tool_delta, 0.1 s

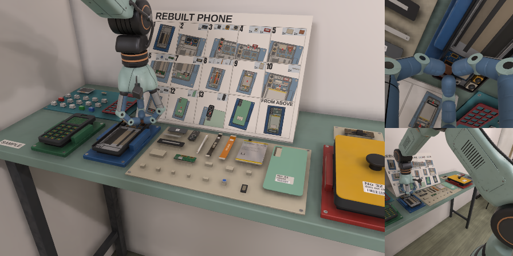R -134 367 706, 0 100 0, -93 0 35, 11, tips 0 -14 132, 11 6 132, -12 7 132. Camera 397, -1 48 88, 100 2 0

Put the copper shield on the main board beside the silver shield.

R500501504500500500498t500501499i499499499m500500500
